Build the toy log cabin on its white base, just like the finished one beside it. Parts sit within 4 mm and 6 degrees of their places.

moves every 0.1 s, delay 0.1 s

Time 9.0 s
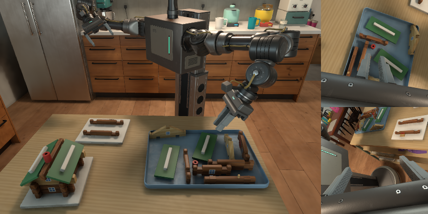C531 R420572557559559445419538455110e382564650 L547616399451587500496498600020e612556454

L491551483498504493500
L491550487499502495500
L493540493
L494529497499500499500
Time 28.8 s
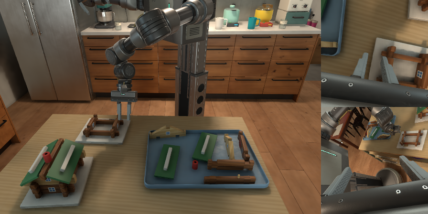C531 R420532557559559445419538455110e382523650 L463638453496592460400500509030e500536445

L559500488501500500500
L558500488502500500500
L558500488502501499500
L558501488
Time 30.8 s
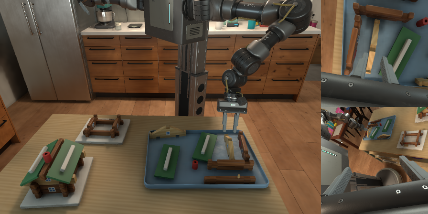C531 R420532557559559445419538455110e382523650 L575639430496595469401500513030e626531467

L530507492
L514505495
hold
hold
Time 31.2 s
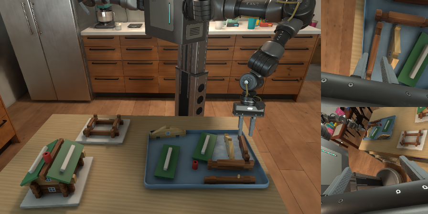C531 R420531557559559445419538455110e382523650 L586641427495595469401500514030e629530470

L500500500
hold
L500505499
L499513498
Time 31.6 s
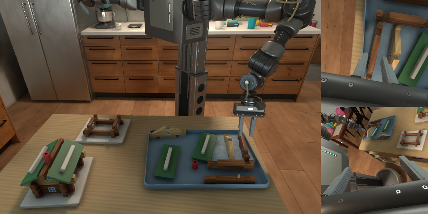C531 R420532557559559445419538455110e382523650 L586641427495595469401500514030e628530470

L499521497
L498524496e482504478
L499523496e480502477
L499520497e481502479
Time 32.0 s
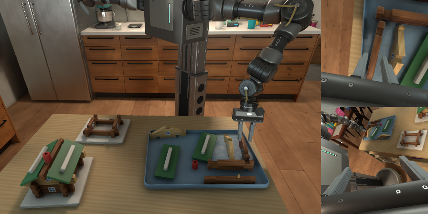C531 R420532557559559445419538455110e382524650 L585649426495595469401500514030e622532462

L499513498
hold
hold
hold
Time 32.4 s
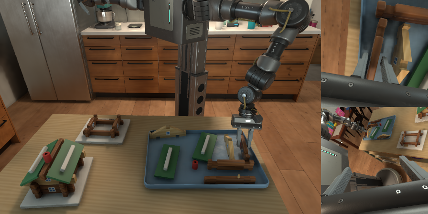C531 R420532557559559445419538455110e382523650 L585653425495595469401500514030e619532459

L500500500500500500470
L500500500
hold
hold
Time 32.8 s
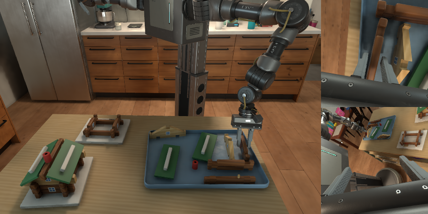C531 R420532557559559445419538455110e382523650 L585653425495595469401500514016e619532459

hold
hold
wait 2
L499488500e505494504
L498475501500501500500e510487512
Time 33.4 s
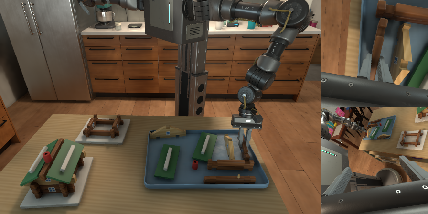C531 R420532557559559445419538455110e382523650 L585653425495595469401500514015e620532459

L492460503500503500500e517483519
L484451506500505500500e517483520
L472451509500508500500e511486514
L461458512500511500500e502492503
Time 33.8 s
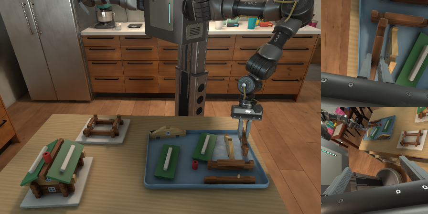C531 R420531557559559445419538455110e382523650 L581637427494595469402500518015e626525466

L450470515500514500500e492501490
L444481517500515500500e482507478
L441492518500516500500e473512468
L440499519500516500500e465515464
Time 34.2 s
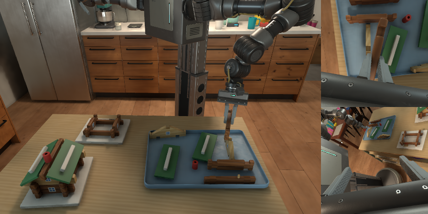C531 R420532557559559445419538455110e382524650 L562626432489595471407500536015e620527460

L439502520500517500500
L439503520501517500500
L440504520501517500500
L440504519500516500500
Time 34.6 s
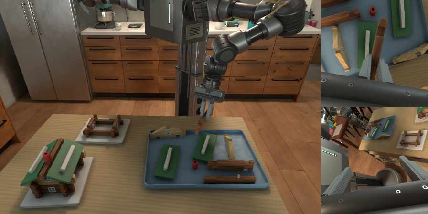C531 R420532557559559445419538455110e382523650 L538627440483595474417500556015e603534445

L440503520500517500500
L441503520500517500500
L441503520500516500500e437513478
L441503520500516500500
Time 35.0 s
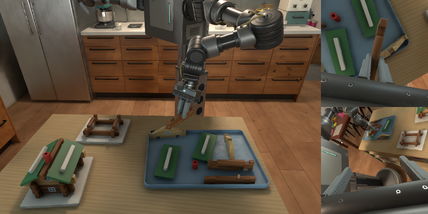C531 R420532557559559445419538455110e382523650 L515629447478595479432500573015e579541435

L441503519500516500500
L442503520500517500500
L440503520500517501500
L441503520500517501500
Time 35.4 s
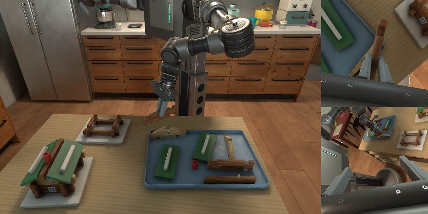C531 R420532557559559445419538455110e382523650 L492630455474595484450500586015e555545431

L441503520500516501500e443506504
L441503520500516500500e443505507
L441503520500517500500e445504510
L442503520500517500500e449506513
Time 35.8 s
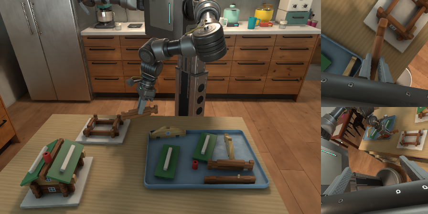C531 R420532557559559445419538455110e382523650 L469632462471595491470500595015e533548433

L441503520500517501500e450504515
L442504520500516501500
L444506519500516501500
L447508518500515501500
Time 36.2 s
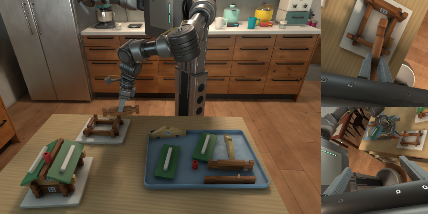C531 R420532557559559445419538455110e382523650 L446634470469595498492500600015e514549440

L457510515500512501500
L471511510499508500500
L487507505
L496503501
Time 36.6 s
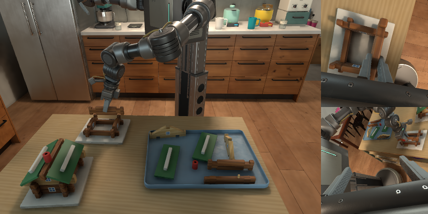C531 R420532557559559445419538455110e382523650 L430638475469595502507500600015e503552446

L501500500500500501500
hold
hold
L500506499
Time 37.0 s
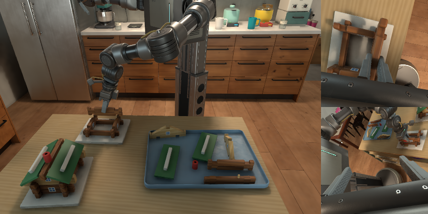C531 R420532557559559445419538455110e382523650 L430638475469595502508500600015e503552446

L501512499
L501515499
L501512500
L500510500
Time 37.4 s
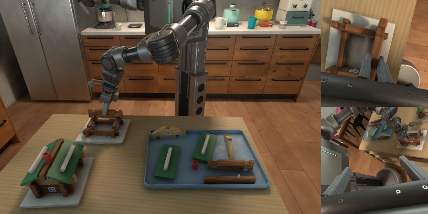C531 R420532557559559445419538455110e382523650 L430642475469595502508500600015e503555447

L500508500
L500505500
hold
hold
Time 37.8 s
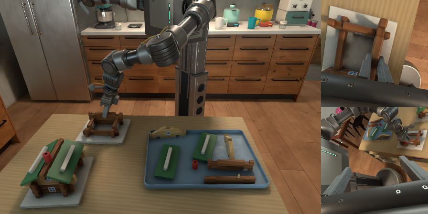C531 R420532557559559445419538455110e382523650 L430645475469595502508500600015e503556447

L500500500500500500518
L500499500
hold
hold
hold
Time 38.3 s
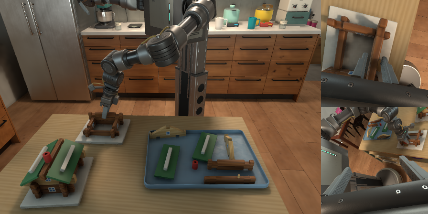C531 R420532557559559445419538455110e382523650 L430645475469595502508500600033e503556447

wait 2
L503489499
L508477497
L518466491
L530464486
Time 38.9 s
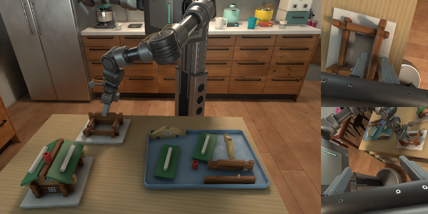C531 R420532557559559445419538455110e382523650 L433638473469595502508500600033e506552444

L541469478501499501500
L548479474
L552489471501500501500e558489478
L552495470500500501500e560492482
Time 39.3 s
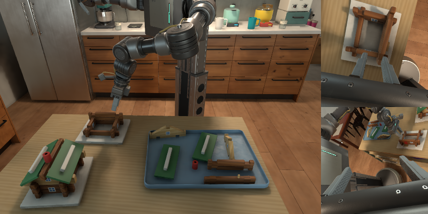C531 R420532557559559445419538455110e382523650 L451628464467594502507500600033e525546435

L552501470500500501500e562494486
L552504471500499501500
L553505471500499501500
L553505471500500502500
